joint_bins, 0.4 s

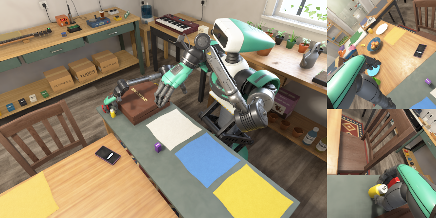R joints 64 32 -35 65 24 -72 39, 707 -332 824, 1 0 -100, 91 -41 1, 24, tips 15 26 124, 23 65 125, 6 65 125, -9 40 59, -21 40 54. L joints 115 33 -48 86 67 -115 40, 534 174 1244, 0 -1 -100, -100 0 0, 96, tips 15 12 123, 21 -106 124, 4 -106 125, -13 -107 122, -28 -104 102. Torso joints 193. Base. Camera 807 680 1717, -31 -66 -68, -89 46 -4

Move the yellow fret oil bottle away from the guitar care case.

130 129 129 131 129 124 127 23 128 128 128 128 128 128 128 128 128 128 129 126 127 129 126 128 128 128 128 128 128 128 255 128 128 128 128 128 128 128 128 128 128 128 128 128 128 128 128 128 128 128
